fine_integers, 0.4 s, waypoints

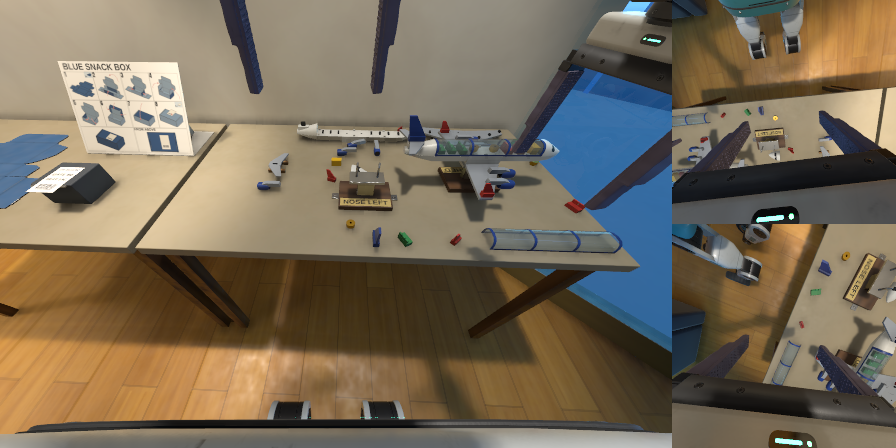R 430 -331 277, 0 0 -100, 98 19 0, 128. L 440 22 392, 0 0 -100, 0 100 0, 128. Base. Head 0 49. Camera 148 0 475, 66 0 -75, 0 -100 0
42989,-33071,27709,-19955,-24235,-55,12800,44009,2234,39166,-12,31415,-7,12800,0,0,0,-11,8514

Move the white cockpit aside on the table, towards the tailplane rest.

42996,-32972,27710,-19941,-24256,-17,12800,44003,2227,39170,-8,31412,-5,12800,447,0,-133,-24,8506
